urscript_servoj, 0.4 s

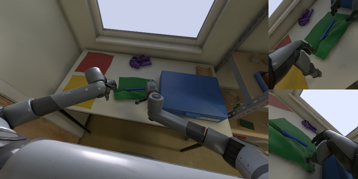R joints 26 30 -69 92 -26 -55 87, 554 -5 836, 35 5 -94, 93 13 35, 57, tips 17 10 124, 27 84 125, 6 84 125, -16 84 121. L joints 14 61 -45 120 34 -65 49, 473 225 863, -24 3 -97, -96 13 25, 76, tips 17 -1 124, 28 -93 125, 6 -93 124, -17 -93 121. Torso joints 734. Base. Head 10 56. Camera 120 12 1476, 55 10 -83, 17 -99 0
servoj([0.4466, 0.5194, -1.2086, 1.6096, -0.4483, -0.9639, 1.5152]) # right
rq_move(102) # right
set_thumb([0.017, 0.010, 0.124]) # right
set_index([0.027, 0.084, 0.125]) # right
set_middle([0.006, 0.084, 0.125]) # right
set_ring([-0.016, 0.084, 0.121]) # right
servoj([0.2418, 1.0655, -0.7840, 2.0898, 0.5895, -1.1411, 0.8567]) # left
rq_move(53) # left
set_thumb([0.017, -0.001, 0.124]) # left
set_index([0.028, -0.093, 0.125]) # left
set_middle([0.006, -0.093, 0.124]) # left
set_ring([-0.017, -0.093, 0.121]) # left
set_torso([0.734])
set_base([0.000, 0.000, 0.0000])
set_head([0.1731, 0.9781])

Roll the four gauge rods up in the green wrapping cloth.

servoj([0.4450, 0.5145, -1.2097, 1.5987, -0.4548, -0.9585, 1.5203]) # right
rq_move(54) # left
set_base([0.000, 0.000, -0.0005])
